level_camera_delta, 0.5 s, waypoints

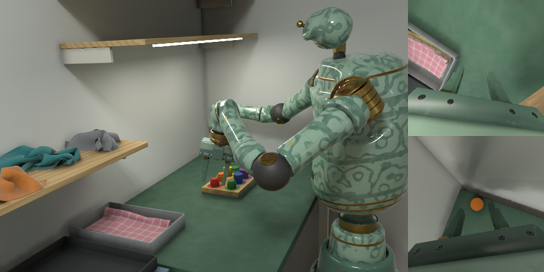R 48 515 1995, -7 86 50, 99 1 13, 51. L 8 428 1180, -21 98 2, 97 21 -12, 51. Base. Camera 579, -1 24 97, 100 5 0

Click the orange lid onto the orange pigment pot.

R497543512500500500500 L500500500 B500500500
